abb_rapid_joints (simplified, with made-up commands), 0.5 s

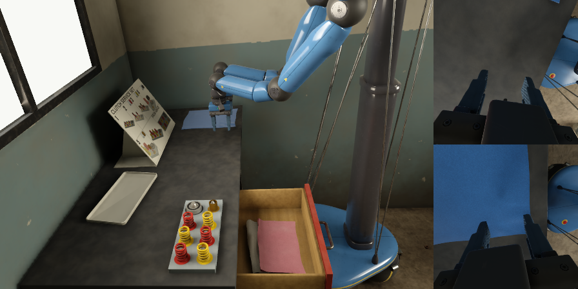R joints 10 15 89 0 -104 80, 518 -291 860, 0 0 -100, -100 0 0, 56. L joints -36 32 61 0 -94 -54, 520 -107 862, 0 0 -100, -100 0 0, 56. Torso joints 725. Base. Camera 363 1310 1545, 12 -87 -48, -99 -8 -9
T_ROB_R: MoveAbsJ [9.5,14.5,88.9,0.0,-103.6,80.4], v10, fine, tool0;
T_ROB_R: g_MoveTo 56.0;
T_ROB_L: MoveAbsJ [-36.1,32.4,61.3,0.0,-93.7,-53.8], v10, fine, tool0;
T_ROB_L: g_MoveTo 56.4;
Set_torso [724.8];
Set_base [0.0,0.0,0.0];

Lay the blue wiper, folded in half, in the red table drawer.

T_ROB_R: MoveAbsJ [9.2,14.3,89.4,-0.1,-103.8,80.7], v300, fine, tool0;
T_ROB_R: g_MoveTo 56.6;
T_ROB_L: MoveAbsJ [-36.0,31.9,62.3,0.1,-94.1,-53.9], v300, fine, tool0;
Set_base [60.1,-117.5,0.0];
